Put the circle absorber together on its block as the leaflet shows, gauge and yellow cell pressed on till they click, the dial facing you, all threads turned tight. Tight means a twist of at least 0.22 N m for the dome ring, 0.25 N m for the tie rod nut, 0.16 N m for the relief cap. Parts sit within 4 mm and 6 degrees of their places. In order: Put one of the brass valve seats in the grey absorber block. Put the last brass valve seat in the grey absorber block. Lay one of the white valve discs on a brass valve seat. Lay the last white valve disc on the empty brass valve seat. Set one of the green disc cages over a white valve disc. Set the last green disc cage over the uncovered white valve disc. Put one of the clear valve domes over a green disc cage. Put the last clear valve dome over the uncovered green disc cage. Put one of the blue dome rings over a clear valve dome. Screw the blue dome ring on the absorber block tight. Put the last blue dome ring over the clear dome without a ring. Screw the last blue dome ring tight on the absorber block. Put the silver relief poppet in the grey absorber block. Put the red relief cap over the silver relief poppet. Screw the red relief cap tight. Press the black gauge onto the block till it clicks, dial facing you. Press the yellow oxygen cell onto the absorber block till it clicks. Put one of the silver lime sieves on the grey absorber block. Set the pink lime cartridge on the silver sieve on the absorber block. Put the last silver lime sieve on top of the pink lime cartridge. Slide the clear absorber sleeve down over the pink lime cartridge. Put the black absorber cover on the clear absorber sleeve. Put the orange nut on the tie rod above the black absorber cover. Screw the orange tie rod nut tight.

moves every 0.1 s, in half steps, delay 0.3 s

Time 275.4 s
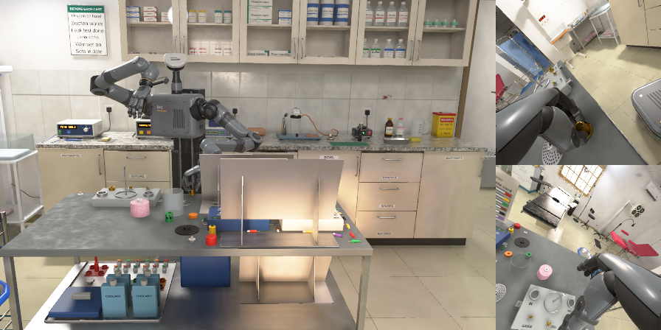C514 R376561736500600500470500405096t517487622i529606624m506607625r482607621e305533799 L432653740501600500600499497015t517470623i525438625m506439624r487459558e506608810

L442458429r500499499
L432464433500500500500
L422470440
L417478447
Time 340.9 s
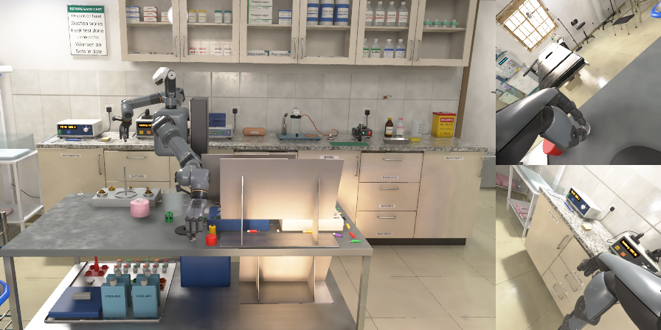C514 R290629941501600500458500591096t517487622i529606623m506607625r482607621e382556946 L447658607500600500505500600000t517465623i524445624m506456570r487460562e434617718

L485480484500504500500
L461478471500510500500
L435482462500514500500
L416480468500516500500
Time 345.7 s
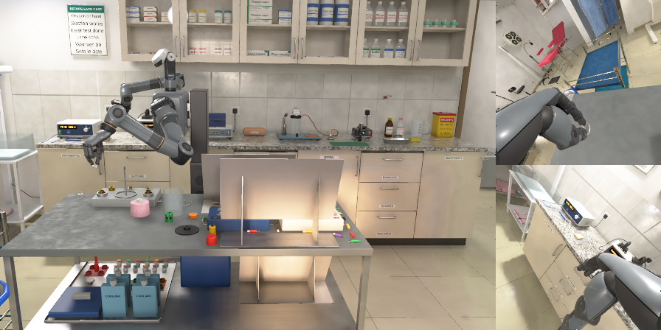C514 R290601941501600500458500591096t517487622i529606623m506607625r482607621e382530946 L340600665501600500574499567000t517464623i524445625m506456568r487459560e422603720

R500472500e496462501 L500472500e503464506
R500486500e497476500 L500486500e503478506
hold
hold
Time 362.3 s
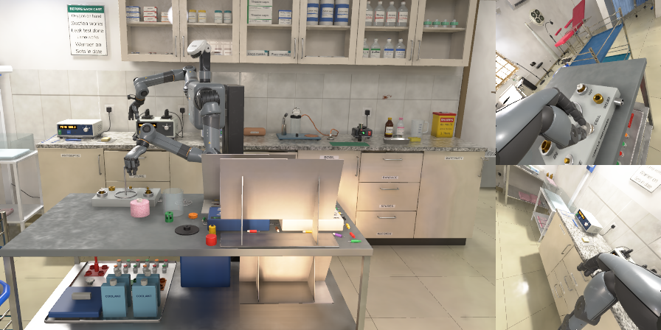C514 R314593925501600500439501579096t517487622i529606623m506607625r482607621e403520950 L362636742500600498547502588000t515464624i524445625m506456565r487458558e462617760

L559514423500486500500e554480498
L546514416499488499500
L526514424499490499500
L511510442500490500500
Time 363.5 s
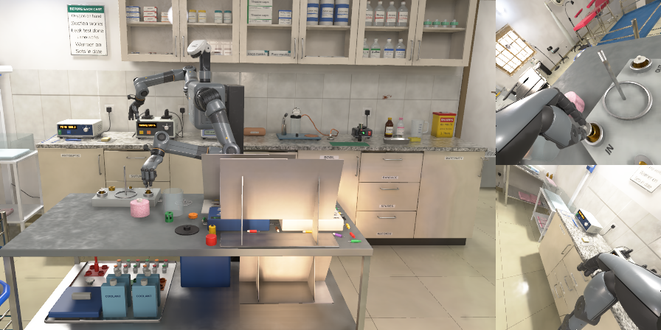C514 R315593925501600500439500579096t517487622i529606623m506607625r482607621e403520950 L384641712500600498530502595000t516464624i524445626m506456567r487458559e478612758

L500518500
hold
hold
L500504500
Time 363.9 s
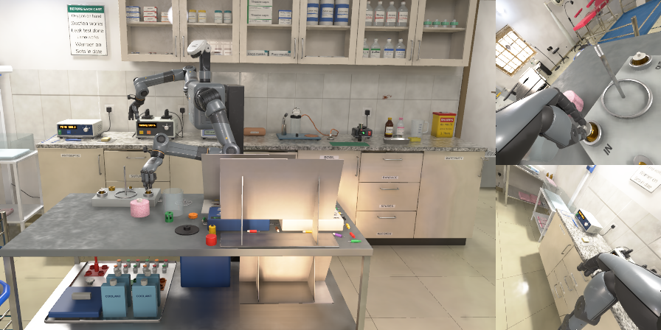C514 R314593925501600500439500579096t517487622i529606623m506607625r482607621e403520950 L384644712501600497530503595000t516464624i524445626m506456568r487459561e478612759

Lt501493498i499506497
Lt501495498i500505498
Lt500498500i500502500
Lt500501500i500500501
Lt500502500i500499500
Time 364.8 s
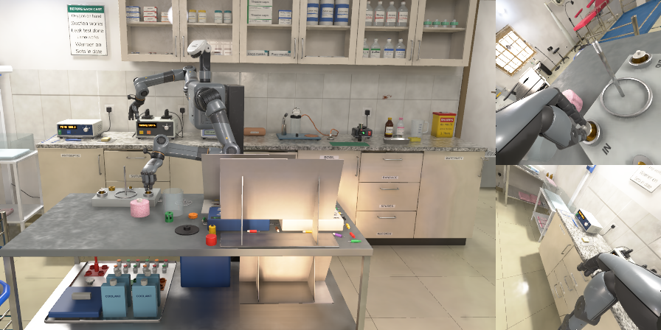C514 R314593925501600500439500579096t517487622i529606623m506607625r482607621e403520950 L384645712500600497530503595000t515466624i524446626m506456568r487459561e478612759

Li502483498m500500505r500501504
Lt501502500i501492498m500500504r500500504
L500496500t500497500i500503500m500500503
L499480501i500507501
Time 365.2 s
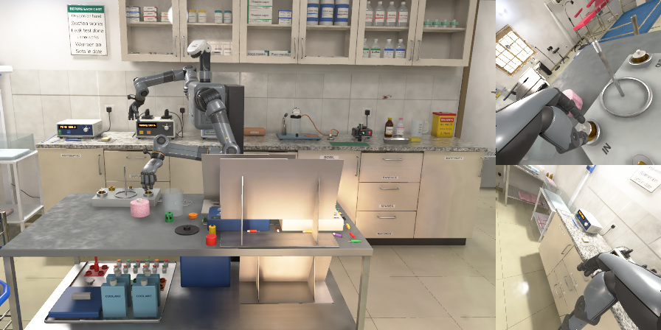C514 R314593925501600500439500579096t517487622i529606623m506607625r482607621e403520950 L384645712501600497530503595012t517473624i525433625m506456572r487460564e478612759

L494462500r500500501e492500486
L479454495
L459448490
L445436487
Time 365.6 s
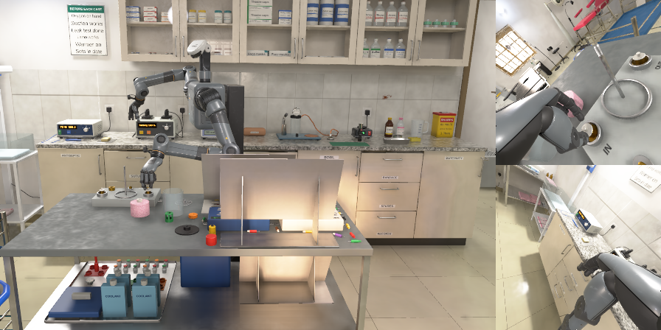C514 R314593925501600500439500579096t517487622i529606623m506607625r482607621e403520950 L383641712500600497530503595008t517471624i525436625m506456575r487459566e477612758

L439422486
L442412486
L448408489e409490455
L455404491e411482455
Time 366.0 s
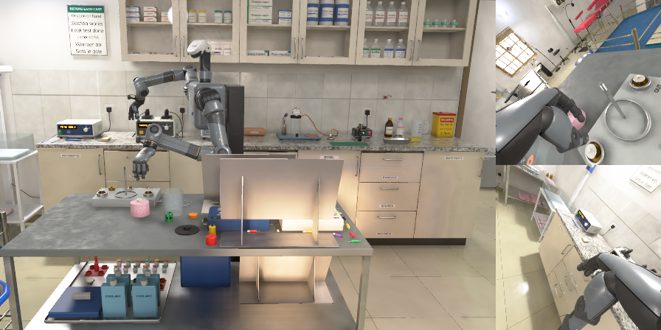C514 R314593925501600500439500579096t517487622i529606623m506607625r482607621e403520950 L372626709501600497530503595007t517470624i525437625m506456575r487460567e462614751

L465406492e417478464
L477428497e440482475
L486450497500500503500e439502520
L493462496e408526592
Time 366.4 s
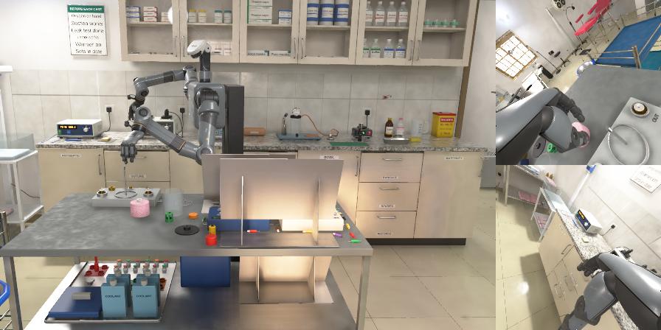C514 R314593925501600500439500579096t517487622i529606623m506607625r482607621e403520950 L363605707500600497529503596007t517470624i525437625m506456575r487460567e443611742

L497470503501500499500e411518595
L497472506e440498550
L496466501e444490537
L504452499e420482558
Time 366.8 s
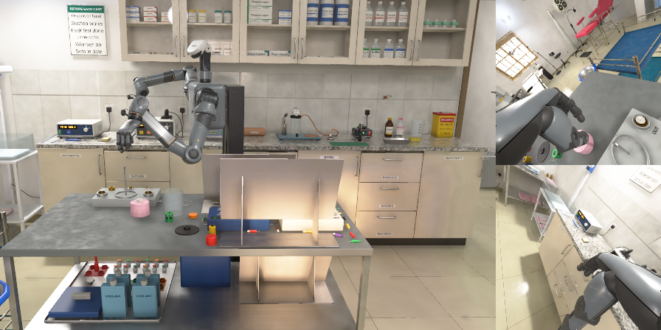C514 R314593925501600500439500579096t517487622i529606623m506607625r482607621e403520950 L361596707499600498529502596007t517470624i525437625m506456575r487460567e426613754

L517432503e399466576
L534440512e421466571
L549466516e460480556
L569500516e505506542
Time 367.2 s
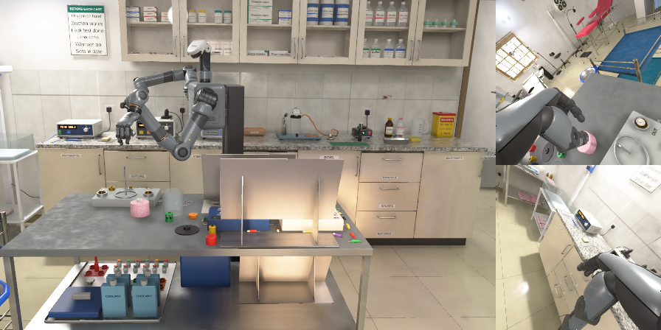C514 R315593925501600500439500579096t517487622i529606623m506607625r482607621e403520950 L362585707499600498529502596007t517470624i525437625m506456575r487460567e409609766

L583528517e546528533
L576540512501500499500e566538519
L556538509e568534507
L530526507e547522499
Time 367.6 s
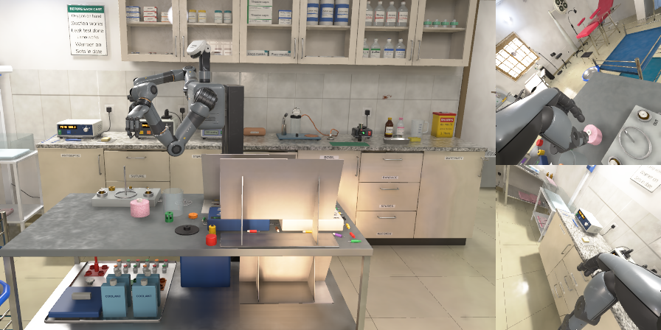C514 R314593925501600500439501579096t517487622i529606623m506607625r482607621e403520950 L376584712500600498529502596007t517470624i525437625m506456575r487460567e408610777

L508510506
hold
hold
hold
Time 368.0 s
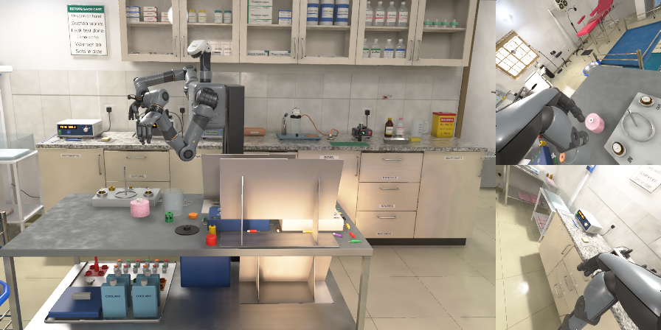C514 R315593925501600500439500579096t517487622i529606623m506607625r482607621e403520950 L384589713500600498529502596007t517470624i525437625m506456575r487460567e419615778

B505500494
B517500482
R496502501 B532499466
B545498452
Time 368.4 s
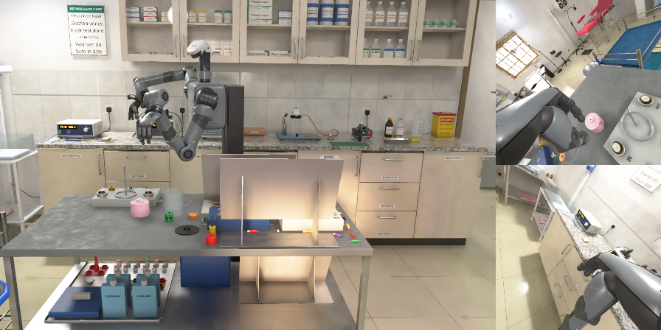C514 R315593926501600500440500580096t517487622i529606623m506607625r482607621e402520950 L383589713500600499530501595007t517470624i525437625m506456575r487460567e417615778

R487508501 L482504501 B553497444
R491506503 B556497442
B554497445
B548498452
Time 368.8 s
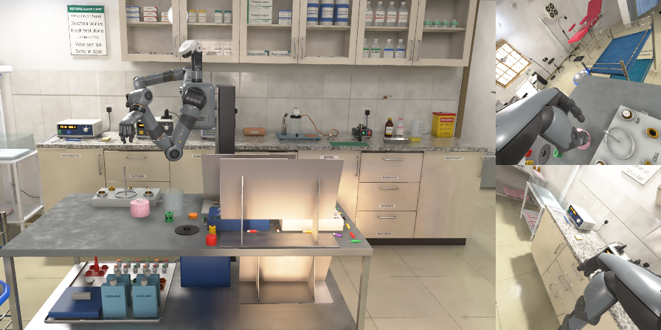C514 R310593939501600500451500587096t517487622i529606623m506607625r482607621e400520952 L349589720500600499542501591007t517470624i525437625m506456575r487460567e392615779

B538498462
L507498499 B524499476
L509498497
R507494496
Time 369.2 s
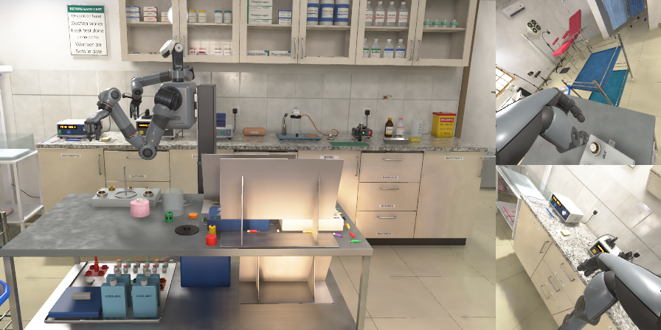C514 R306593957501600500465501594096t517487622i529606623m506607625r482607621e398520955 L311590734500600498555501583007t517470624i525437625m506456575r487460567e363615785

L513498493
hold
hold
hold
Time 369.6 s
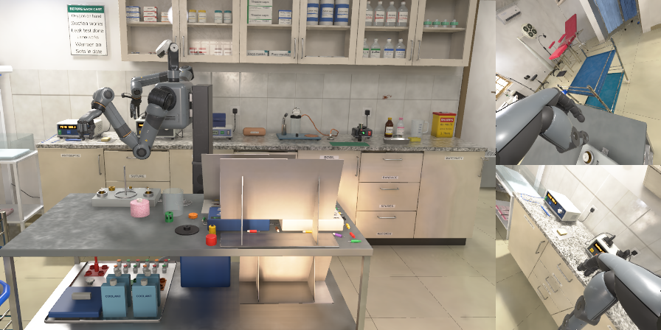C514 R306593957501600500466500594096t517487622i529606623m506607625r482607621e397520955 L309589734500600499556501583007t517470624i525437625m506456575r487460567e361615786

hold
L503498500
hold
hold
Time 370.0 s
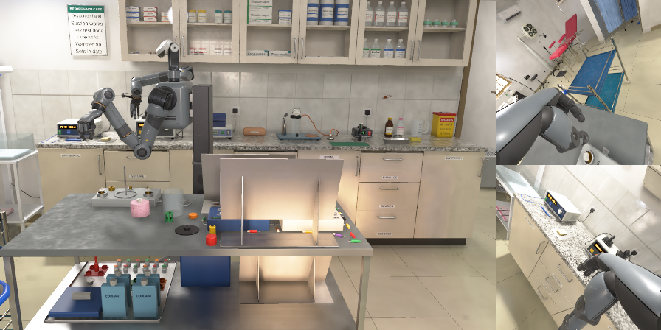C514 R305593958501600500466501594096t517487622i529606623m506607625r482607621e397520955 L308590735500600498556501583007t517470624i525437625m506456575r487460567e361615786

B500500501
B498500506
B494500516
B489500527
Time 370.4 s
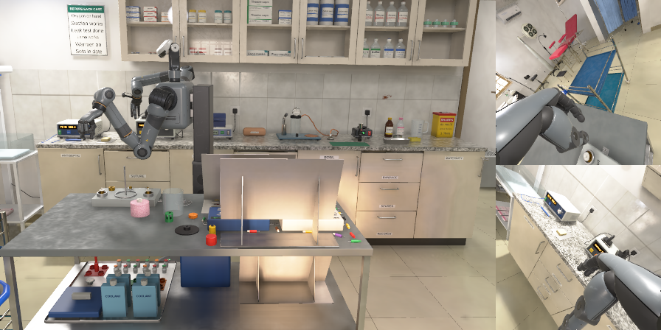C514 R306593957501600500466500594096t517487622i529606623m506607625r482607621e397520955 L308589735500600499556501583007t517470624i525437625m506456575r487460567e361615786

R504496496 B486500537
L507500496 B482499545
R500498497 B479499553
R499500499 L501500499 B476499559
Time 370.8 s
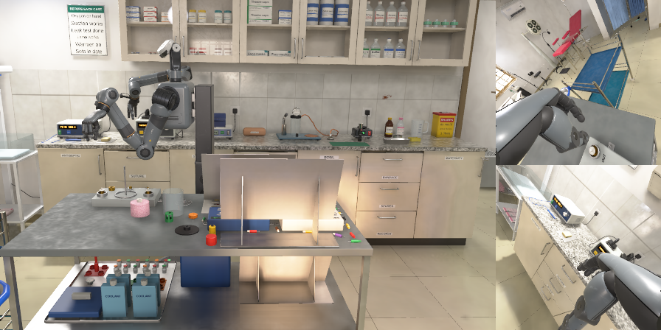C514 R300593949501600500459501591096t517487622i529606623m506607625r482607621e392520954 L320589727500600498550501587007t517470624i525437625m506456575r487460567e368615782

B474499564
B472498571
R501498499 B470498575
B469498577
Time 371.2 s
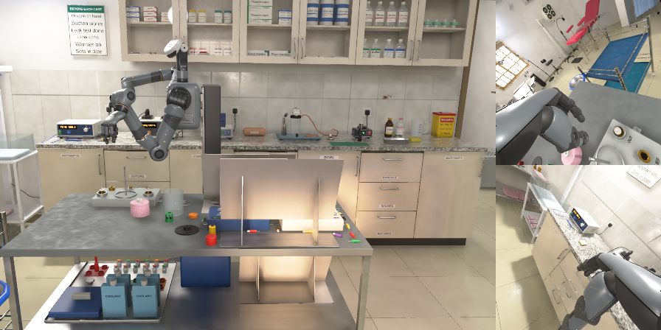C514 R291593928501600500443501582096t517487622i529606623m506607625r482607621e380520949 L350589713500600499534501594007t517470624i525437625m506456575r487460567e389615776

B469498577
L501498501 B469498578
B470498576
B471498573
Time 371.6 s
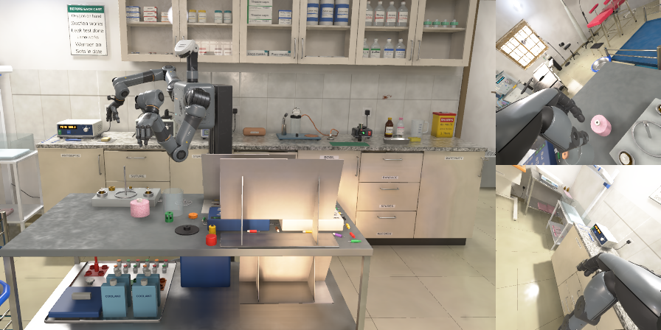C514 R285593898501600501425500566096t517487622i529606623m506607625r482607621e367520939 L394589703501600499510501599007t517470624i525437625m506456575r487460567e416615773

B472498569
B474498563
L499500501 B478499556
R500502503 B481499548
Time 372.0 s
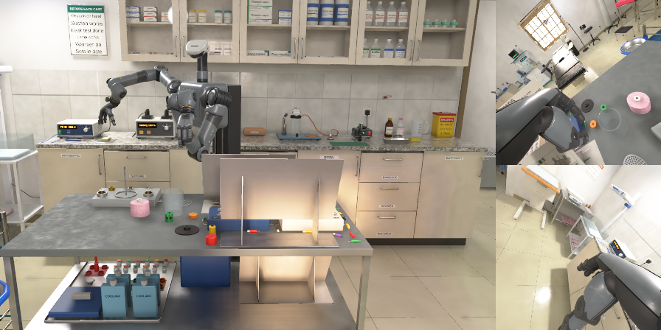C514 R286593869501600501412500548096t517487622i529606623m506607625r482607621e356520928 L437589704501600499488501599007t517470624i525437625m506456575r487460567e442615777

B484499540
B487499531
R499500501 L497500500 B491499522
L497500500 B496499512
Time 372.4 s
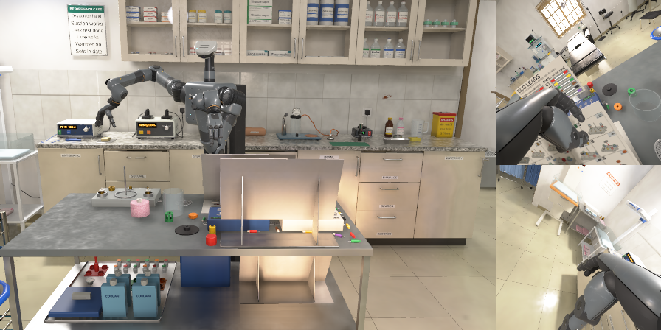C514 R291593850501600501406500534096t517487622i529606623m506607625r482607621e351520919 L465589710501600499473501596007t517470624i525437625m506456575r487460567e459615783

R499500501 L496500499 B500499507
B503499515
R497502497 L499500499 B505500531
B507500548
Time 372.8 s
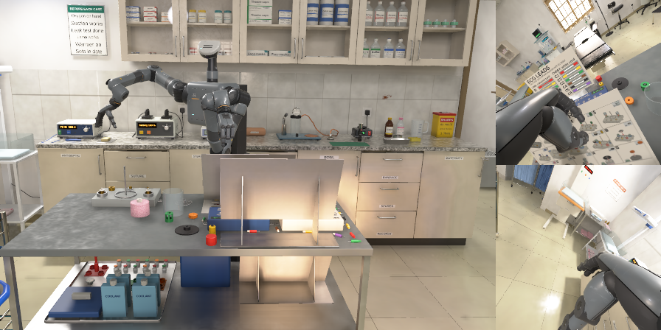C514 R293593845500600501404500530096t517487622i529606623m506607625r482607621e350520916 L472589713501600499469501595007t517470624i525437625m506456575r487460567e463615785

B509500560
R503498494 L506502497 B510500568
R501500496 B511500571
B512500572
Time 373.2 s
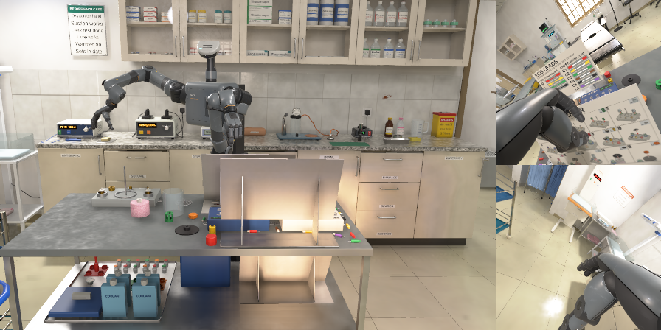C514 R293593823501600501402501518096t517487622i529606623m506607625r482607621e341520900 L487589713501600499457501590007t517470624i525437625m506456575r487460567e470615784

B511500568
L500500500 B509500562
B508500551
B506500536
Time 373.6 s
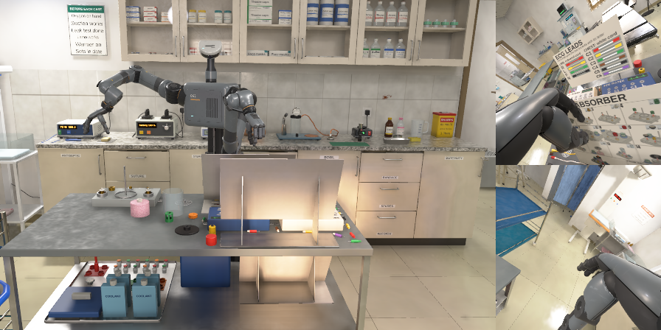C514 R300593785501600501400501497096t517487622i529606623m506607625r482607621e331520871 L513589719501600499439501579007t517470624i525437625m506456575r487460567e481615784

B504500520
R497500506 L496498501
R496500507
hold
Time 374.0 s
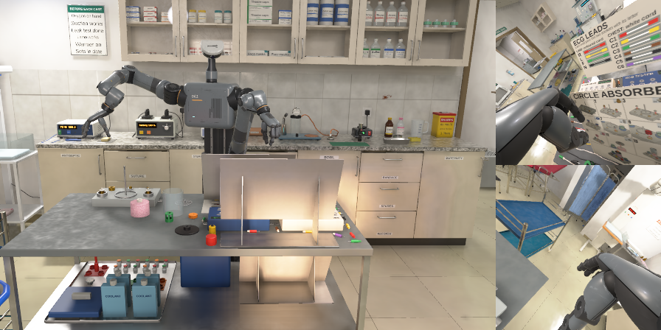C514 R308593765500600501401500485096t517487622i529606623m506607625r482607621e328520856 L527590724501600500431501572007t517470624i525437625m506456575r487460567e486615785

hold
hold
hold
hold
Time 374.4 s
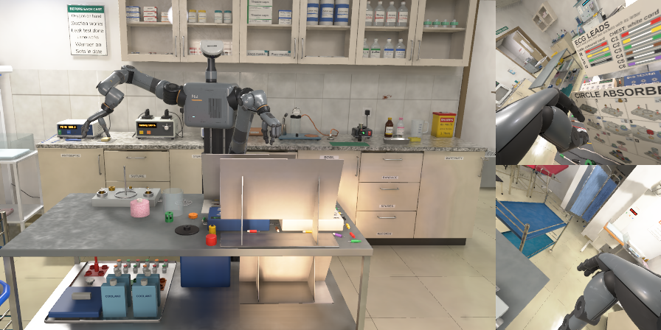C514 R307593766500600501401500485096t517487622i529606623m506607625r482607621e328520855 L526589724501600499430501572007t517470624i525437625m506456575r487460567e487615785

hold
hold
Lt500503500i500495501m500500503
Lt500515502i502481503m500497520
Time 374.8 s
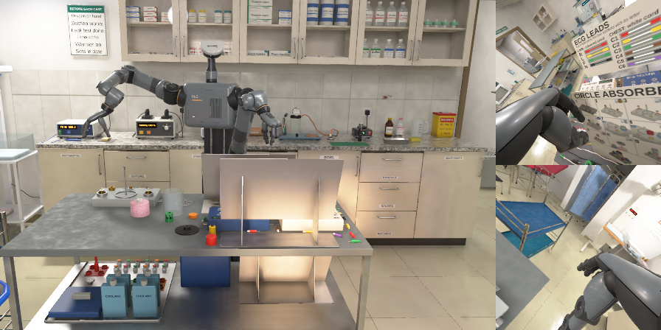C514 R307593766500600501401500485096t517487622i529606623m506607625r482607621e328520855 L526589724501600500430501572007t517470624i525437625m506456575r487460567e487615785

Lt500530501i503470501m500476541
Lt500536498i503465497m500453543
Lt500528496i502475496m500442528
Lm500464509
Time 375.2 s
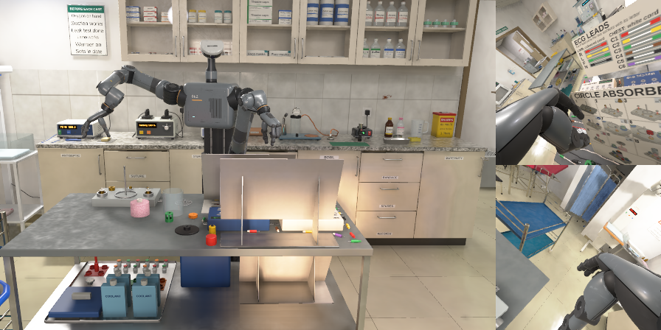C514 R307593766500600501401500485096t517487622i529606623m506607625r482607621e328520855 L526589724501600500430501572032t517485626i527419628m506452597r487460567e487615785

Lm500479500
Lm500492499
hold
hold
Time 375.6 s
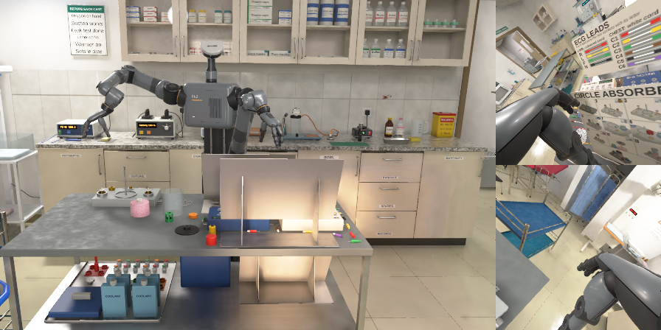C514 R307593766500600501401500485096t517487622i529606623m506607625r482607621e328520855 L526589724501600500430501572096t517512622i529396624m506398625r487460567e487615785

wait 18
L520496478500508500500t500499500i500499499m500501500
L540490455500514500500t500497501i500501500m500503500e539490457
L557486439500520500500t500498501e552482444
L570486432500522500500t500497501i500499500m500503500e553476440
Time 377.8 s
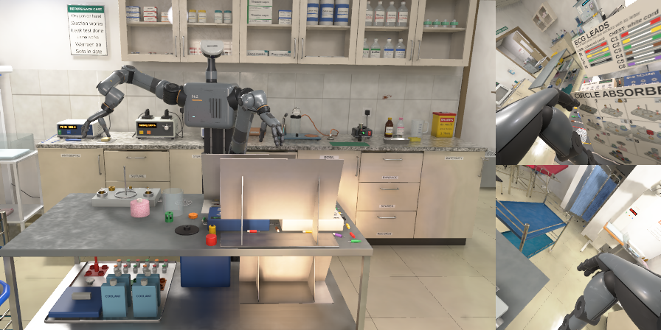C514 R307593766500600501401500485096t517487622i529606623m506607625r482607621e328520855 L526589723501600500431501572096t517512622i529396624m506393624r487460567e488614784

L576486429500524500500i500498499m500503500e552472444
L576488432499526499500i500500499m500503500
L579492437497528500500t500498501i500499500
L583498442497528500500t500495502i500499500m500502501r500500498
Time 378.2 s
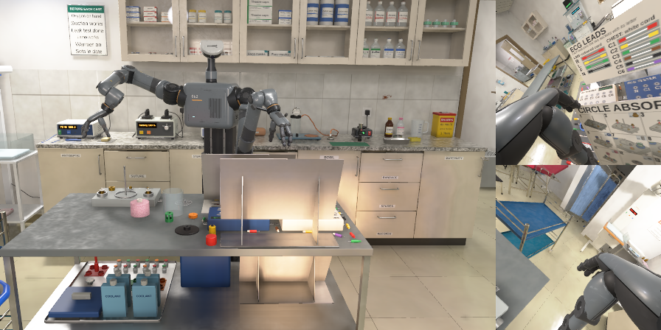C514 R307593766500600501401500485096t517487622i529606623m506607625r482607621e328520855 L540586710501600501443500582095t517510623i528400625m506396624r487460567e499609771

L587508449497530500500t500497500i500499498m500505500r500501500
L590518460499530499500t500496500i500501499m500505500r500500501
L581532480499530499500i500501499m500505500r500500501
L566544502497530500500t500497499i500503499m500505500
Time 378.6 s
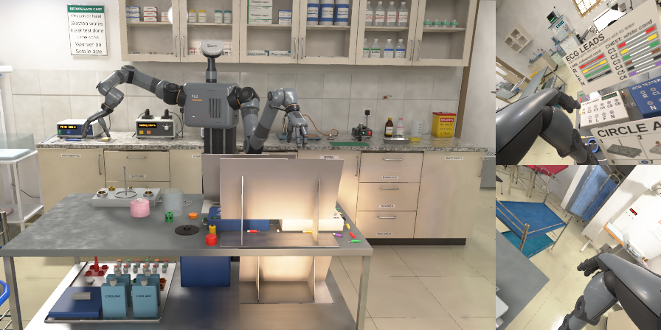C514 R307593766500600501401501485096t517487622i529606623m506607625r482607621e328520855 L558585696501600501461500592089t517505624i528401626m506399625r487460566e512602762

L548558526497532500500t500496500i500504500m500505500
L531566546499532499500t500496500i500505500m500505500
L513574560499530499500t500495500i499506500m500504500
L499576565499528499500t500496500i500502500m500501500r500500499
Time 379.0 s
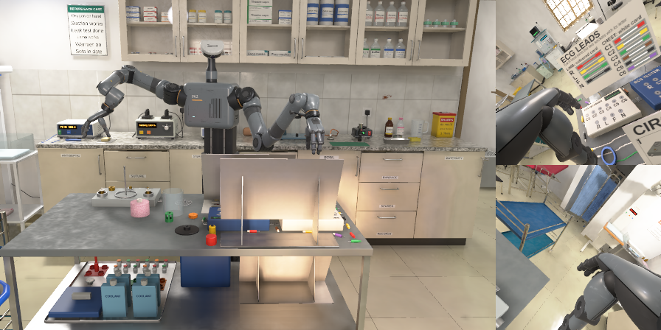C514 R307593766500600501401500485096t517487622i529606623m506607625r482607621e328520855 L574593694500600501484500599079t517501624i528405625m506406625r487460567e522601765

L486572569500528500500t500499500i500501500m500502500r500501500
L479570570501528501500t499496500i500505500m500505500r500500501
L474570570501526501500r500500501e479538568
L468568570500524500500t500496500i500505500m500505500e492536595
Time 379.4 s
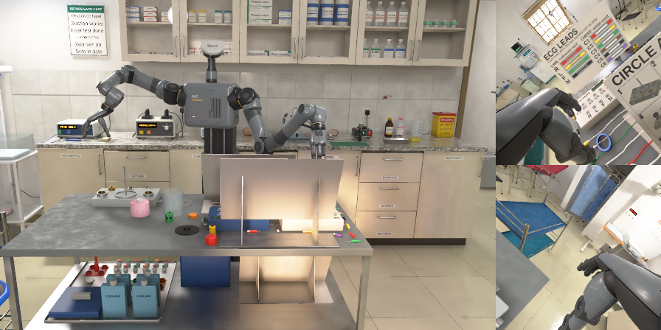C514 R307593766500600501401500485096t517487622i529606623m506607625r482607621e328520855 L576609706502600500507500600070t517496624i528410625m506410625r487460566e520610777

L465564570499524501500t500496500i500504500m500503500e506530617
L464562569500524503500t500496500i500505500m500504500e512520625
L459564567501522501500t500496500e511510626
L457562567501522501500t500496500i500504500m500504500e511498626
